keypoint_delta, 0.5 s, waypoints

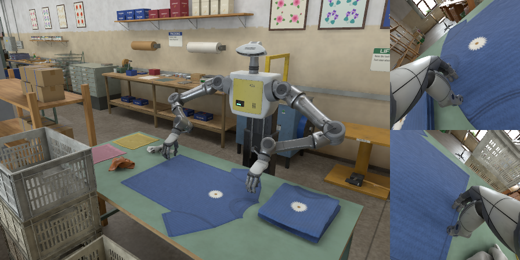R -161 761 1651, 0 100 0, -65 0 -76, 49, tips 13 18 134, 25 83 135, 6 83 135, -11 85 131. L 296 763 1258, 0 100 0, 65 0 76, 47, tips 14 -20 134, 25 -83 136, 6 -83 135, -11 -85 131. Base. Camera 1600, 0 33 94, 100 1 0

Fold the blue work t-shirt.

R500506500503500504498500497t500499500i500500500m500500500r500500500 L500506500503499504498499497t500502500i500499500m500499500r500500500 B500500500
